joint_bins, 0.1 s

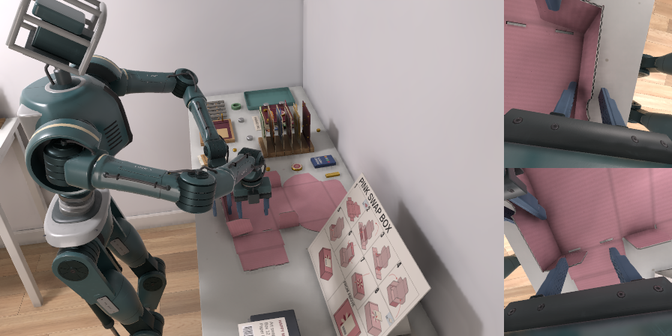R joints 79 21 -102 82 85 -68 -29, 488 -60 87, 0 9 -100, 100 1 0, 69. L joints 72 30 -108 99 76 -46 -19, 394 29 33, -1 -38 -93, -100 1 0, 38. Torso joints 468. Base. Camera 393 -1199 1027, 7 82 -56, 99 -12 -6

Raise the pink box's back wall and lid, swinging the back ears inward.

128 128 128 128 128 128 128 163 128 128 128 128 128 128 128 77 128 128 128 128
